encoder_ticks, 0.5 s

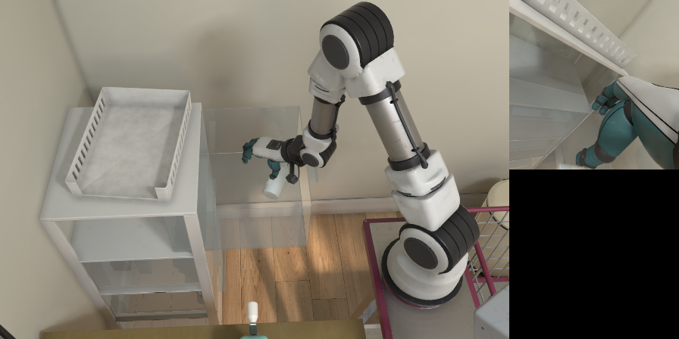R joints 49 34 -4 141 -19 -48 2, 617 -464 161, 19 -19 -96, 80 -54 26, 71, tips 15 4 124, 21 90 125, 4 90 125, -12 90 122. Camera 637 414 1260, 0 -62 -78, -100 4 -2
2604,2436,1997,3651,1836,1501,2067,71,15,4,124,21,90,125,4,90,125,-12,90,122

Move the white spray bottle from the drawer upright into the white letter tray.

2744,2465,2108,3499,1596,1838,2252,72,15,4,124,21,90,125,4,90,125,-12,90,122
